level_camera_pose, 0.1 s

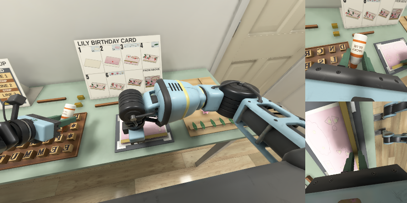R -57 452 195, 0 100 0, 18 0 -98, 13. L -322 370 235, 20 66 72, 96 0 -26, 33. Base. Head -10 49. Camera 479, 0 76 66, 100 0 0
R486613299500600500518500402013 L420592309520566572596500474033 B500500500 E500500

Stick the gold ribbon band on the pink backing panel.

R485615299500600500518500402011 L420592309520566572596500474023 E501500
